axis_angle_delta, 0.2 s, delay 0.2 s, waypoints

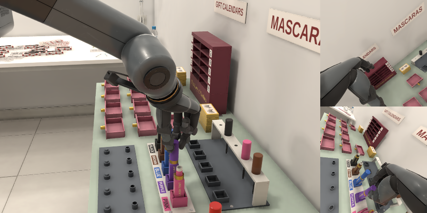R 543 -335 112, -1 0 -100, 69 73 -1, 9, tips 16 34 123, 25 60 124, 6 59 125, -14 43 56. L 543 113 391, 0 0 -100, -100 0 0, 96, tips 17 13 122, 29 -106 123, 6 -107 125, -18 -107 121. Base. Camera 442 -925 448, 11 91 -39, 99 -12 0

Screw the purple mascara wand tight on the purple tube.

right position: 0.0 0.2 -0.2; rotation: 0.00 0.00 -1.00 19.8; gripper: 0.0; thumb: 0.2 2.0 -0.8; index: -0.1 -1.0 -0.4; middle: 0.0 -1.0 -0.5; ring: 0.0 0.0 0.0
left position: 0.0 -0.1 0.0
base: 0.0 0.0 0.0
